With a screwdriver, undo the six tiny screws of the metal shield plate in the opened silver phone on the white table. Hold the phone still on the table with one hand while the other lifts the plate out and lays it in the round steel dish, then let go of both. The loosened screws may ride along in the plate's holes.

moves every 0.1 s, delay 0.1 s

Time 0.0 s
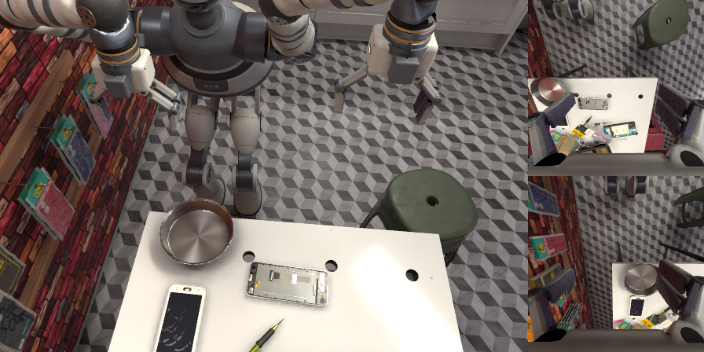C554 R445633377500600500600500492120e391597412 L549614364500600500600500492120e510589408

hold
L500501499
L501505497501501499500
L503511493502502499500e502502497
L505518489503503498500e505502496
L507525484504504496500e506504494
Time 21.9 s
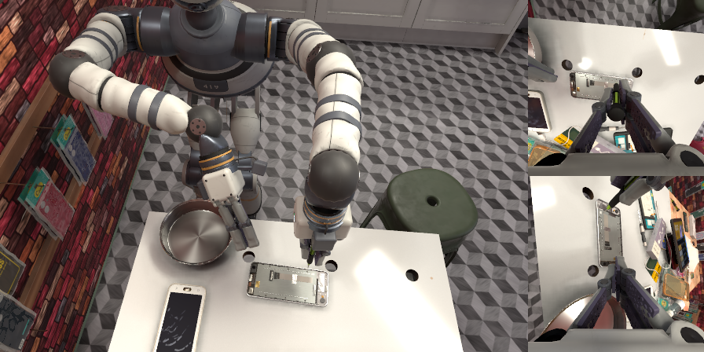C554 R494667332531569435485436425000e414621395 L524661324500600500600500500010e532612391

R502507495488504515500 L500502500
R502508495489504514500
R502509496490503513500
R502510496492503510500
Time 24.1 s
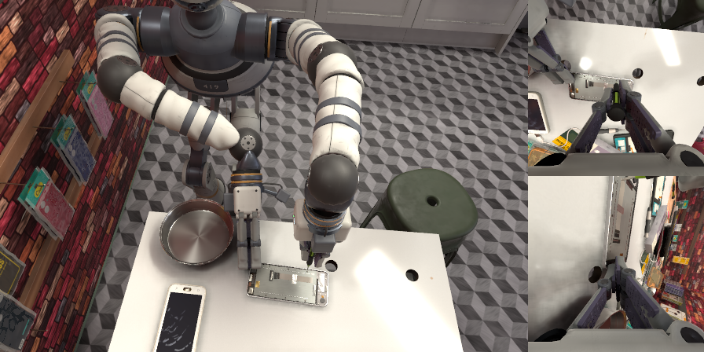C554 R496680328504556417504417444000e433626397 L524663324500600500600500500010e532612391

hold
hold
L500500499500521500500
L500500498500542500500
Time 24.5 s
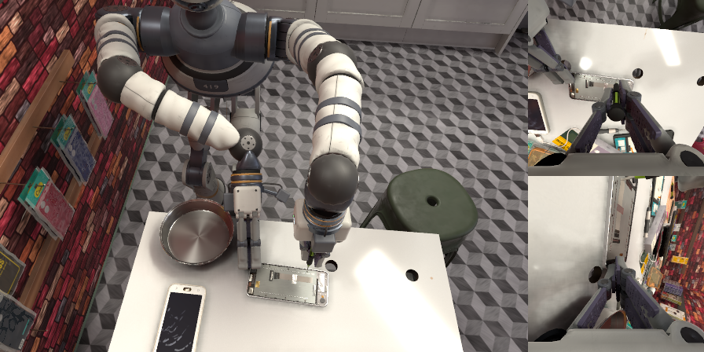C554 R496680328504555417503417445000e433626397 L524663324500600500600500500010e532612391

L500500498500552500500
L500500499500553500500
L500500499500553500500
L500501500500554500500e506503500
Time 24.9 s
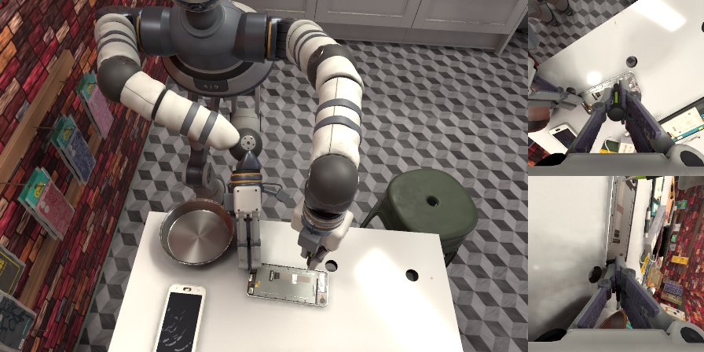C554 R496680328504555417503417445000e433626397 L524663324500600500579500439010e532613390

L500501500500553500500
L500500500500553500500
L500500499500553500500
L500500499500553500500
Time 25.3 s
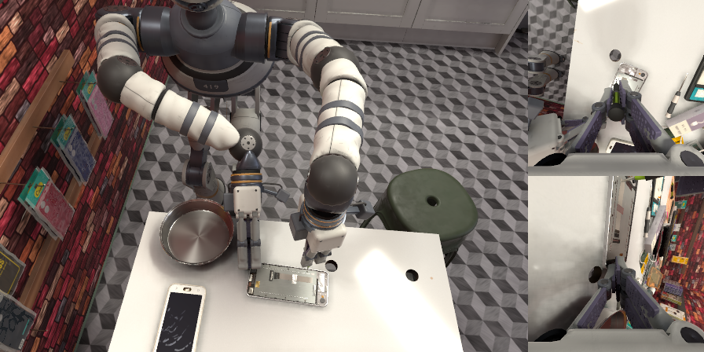C554 R496680328504555417504417445000e433626397 L524663324500600500515500401010e534614390

L500500499500553500500
L500500499500553500500
L500500499500553500500
L500501500500553500500
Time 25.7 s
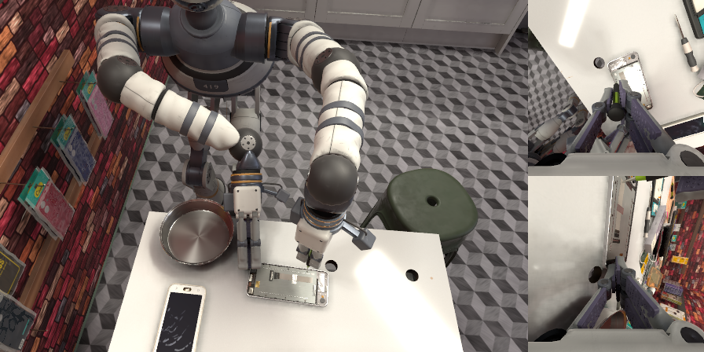C554 R496680328504555417504417445000e433626397 L524663324500600500443500418010e534615390

L500501500500553500500
L500500499500550500500
L500500499500533500500
hold
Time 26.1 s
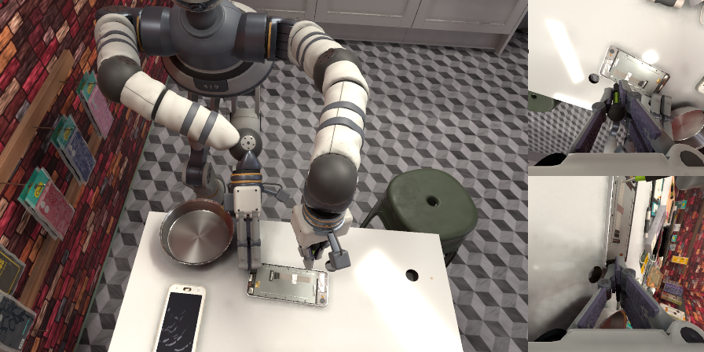C554 R496680328504555417504417445000e433626397 L524663324500600500402500478010e535615390

hold
hold
L502502500
L502503500
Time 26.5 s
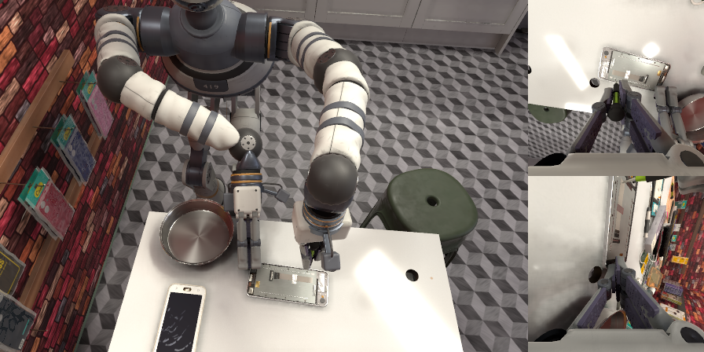C554 R496680328505555417504417445000e433626397 L524663324500600500401500489010e535615390

L502503499
L500503499
hold
hold
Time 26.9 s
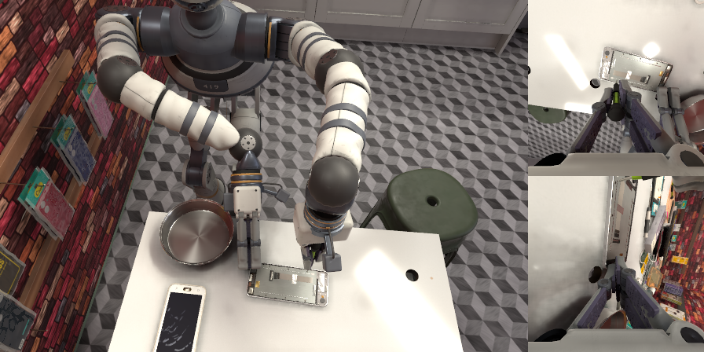C554 R496680328505555417504417445000e433626397 L525664324500600500401500489010e536615390

hold
L500501499
L500502499
L500503500
L500503500
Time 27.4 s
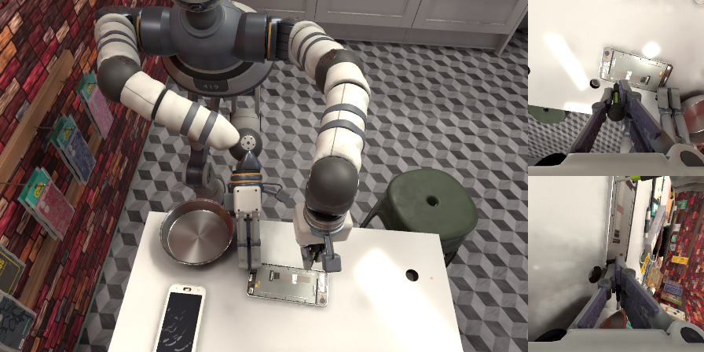C554 R496680328505555417504417445000e433626397 L525664324500600500401500489010e536615390

L501503500
L500504500
L500505500
L500500499
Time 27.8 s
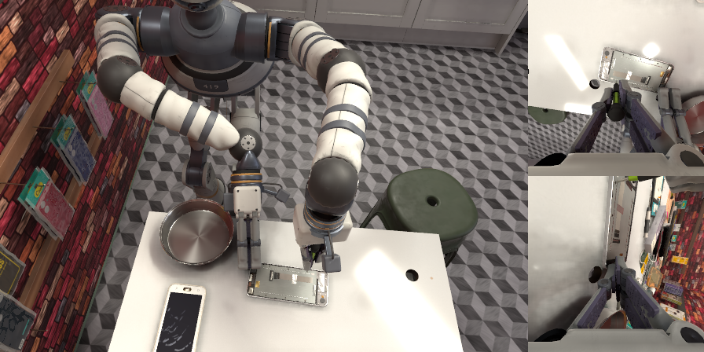C554 R496680328505555417503417445000e433626397 L525665324500600499401500489010e537615390

hold
hold
L500501500
hold
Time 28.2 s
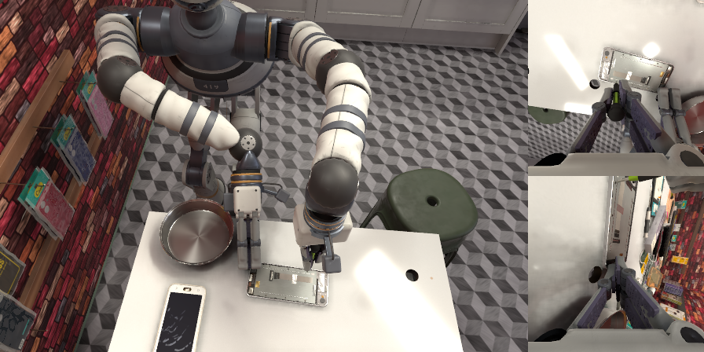C554 R496680328505555417504417445000e433626397 L525665324500600500401500489010e536615390

hold
hold
L500502500
L500503500
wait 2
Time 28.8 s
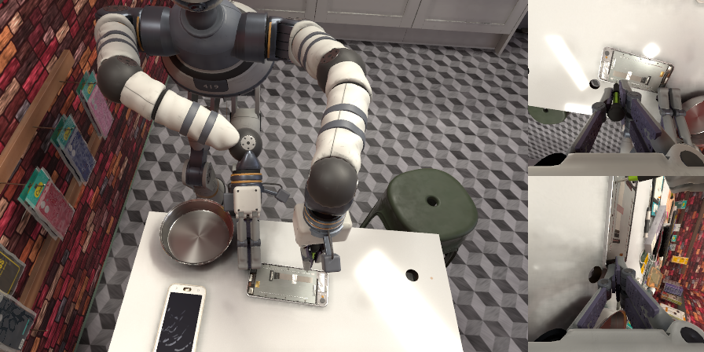C554 R496680328505555417503417445000e433626397 L525665324500600499401500489010e537615390

hold
L500504500501478501500
L500504500501455501500
L500504500501444500500
L499504500501442500500
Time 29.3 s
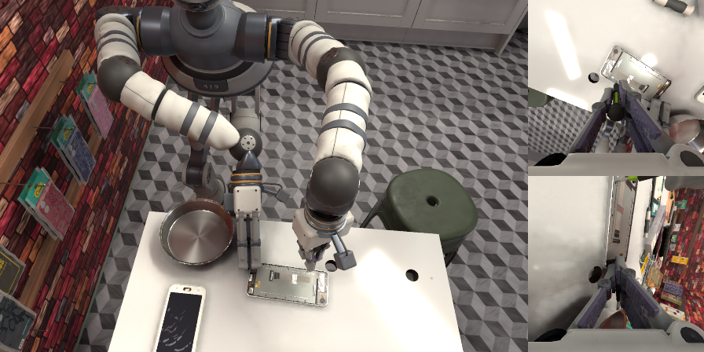C554 R496680328505555417504417445000e433626397 L525665324500600499412499452010e537615390

L500504500501442500500
L500504500500443500500
L499504500500443500500
L499504500501443500500
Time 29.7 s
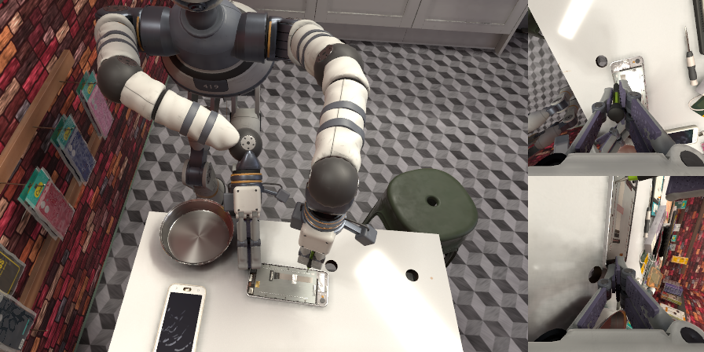C554 R496680328505555417503417445000e433626397 L525665324500600499475499403010e536613391

L500504499501443500500e497501500
L500504499501443500500e498502499
L500504499500442500500
L500504499500442500500
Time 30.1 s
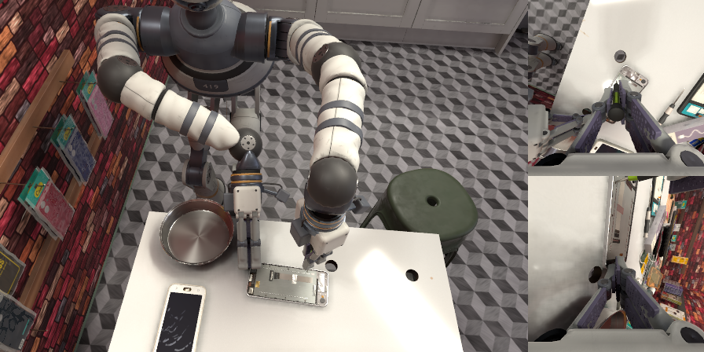C554 R496680328504555417503417445000e433626397 L525665324500600500553500415010e534612391

L500504499500443500500
L500504499501442500500
L500504499501442500500
L500504499501443500500
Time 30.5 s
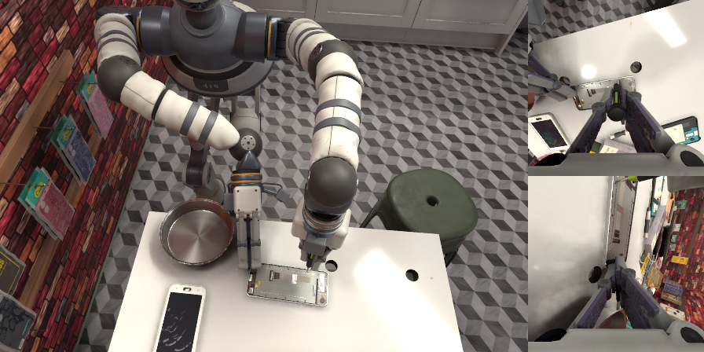C554 R496680328504555417503417445000e433626397 L524665324500600500600500490010e532611391

L500504499500443500500
L500504499500442500500
L500504499501442500500
L500504499501443500500
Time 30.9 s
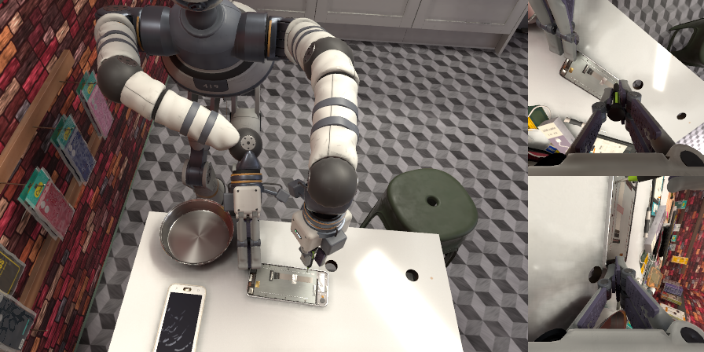C554 R496680328504555417503417445000e433626397 L524665324500600499582501557010e531610391

L501504499501443500500e497502499
L501504499500443500500e499500500
L501504500501443500500e498500500
L501504500501442499500e496500500
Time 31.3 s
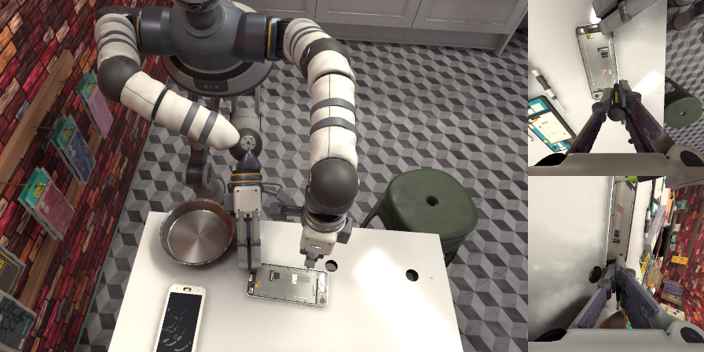C554 R496680328504555417503417445000e433626397 L524665324499600500515501599010e529610391

L501504500501442500500
L501504500501443500500
L501504500501442500500
L500504500501445499500
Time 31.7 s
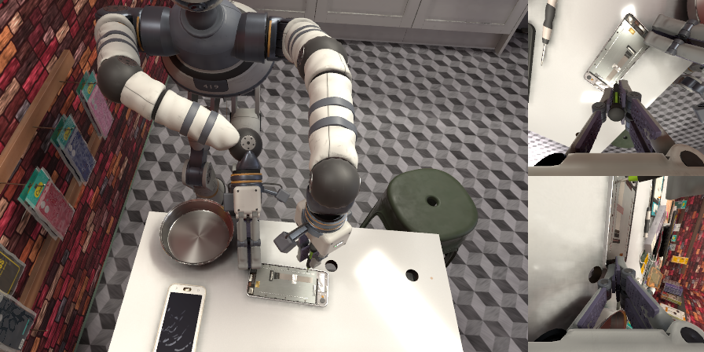C554 R496680328504555417503417445000e433626397 L525665324499600500439500579010e528610391

L500504500501465499500
hold
hold
hold
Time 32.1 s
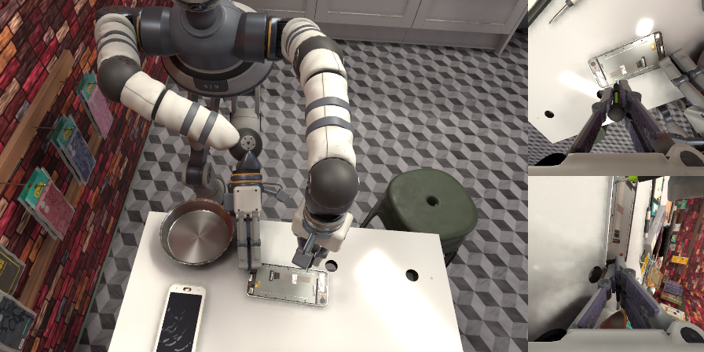C554 R496680328504555417503417445000e433626397 L525665324500600500412500548010e526610391

hold
hold
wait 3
L500501500
L500499500500503500500
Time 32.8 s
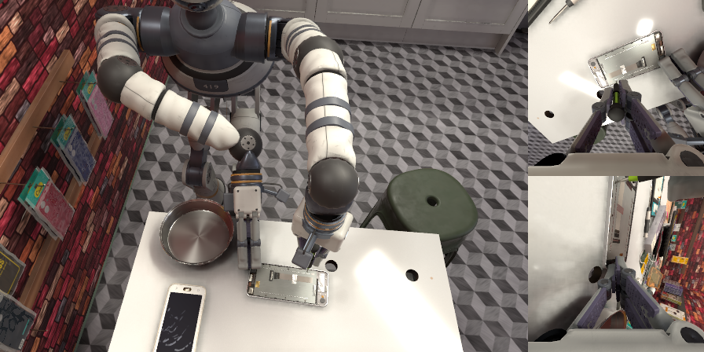C554 R496680328504555417503417445000e433626397 L525665324500600500412500548010e526610391

L500498500500522500500
L500498499500543500500
L500500499500556500500
L500501499500557500500
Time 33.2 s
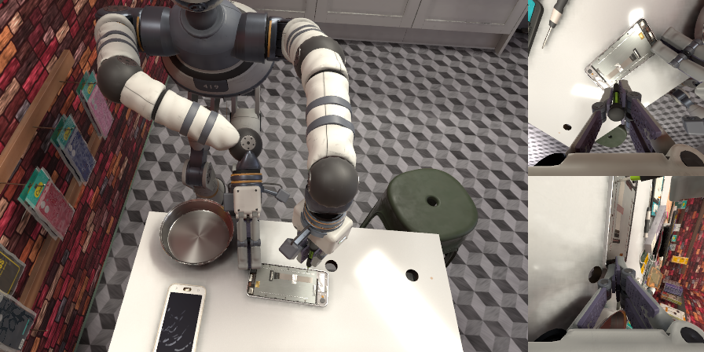C554 R496680328504555417504417445000e433626397 L525664324500600500438500579010e526610391

L500501500500558500500
L499500500500557500500
L499500500500558500500
L500501500501557500500
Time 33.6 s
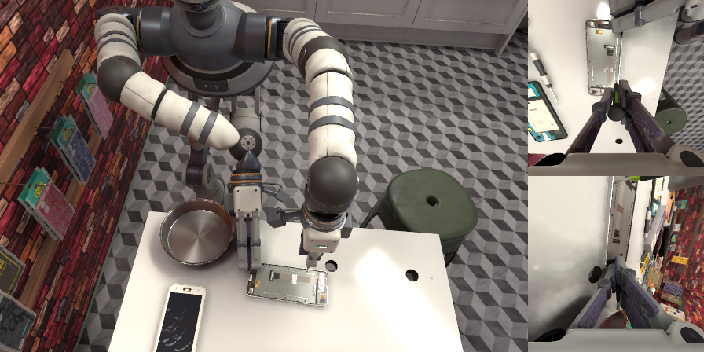C554 R496680328504556417504417445000e433626397 L524664324500600500516501599010e528610391

L500501500501558500500
L500501500500558500500
L500500500500558500500
L500500500500558500500e507503499
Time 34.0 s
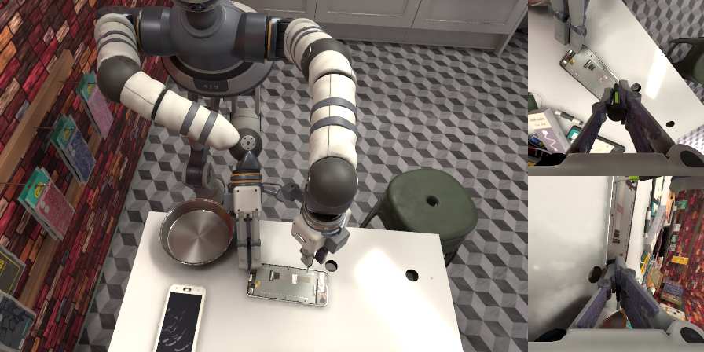C554 R496680328505556417504417445000e433626397 L524664324500600500583500555010e530610391

L500501500500558500500
L500500500500558500500
L500500500500557500500
L500501500500558500500
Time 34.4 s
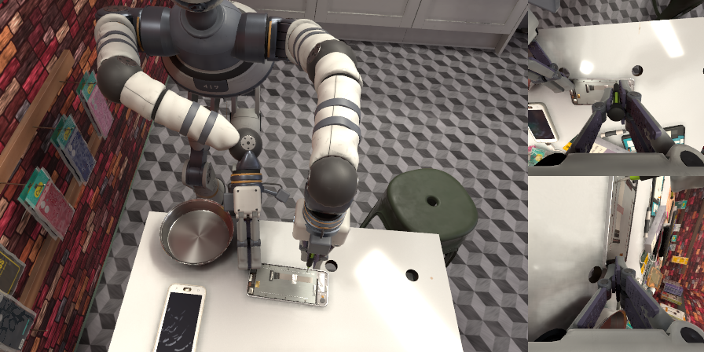C554 R496680328505556417504417445000e433626397 L524664324500600500597500476010e532611391

L501501500500558500500
L501500500500558500500
L501500499500557500500
L500501499500558500500
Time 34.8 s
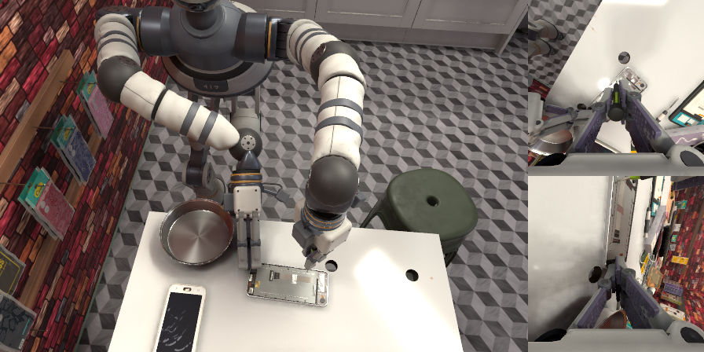C554 R496680328505555417504417445000e433626397 L525664324500600500548500412010e534612391

L501501499500558500500
L501500499500558500500
L500500499500558500500
L500501499500558500500
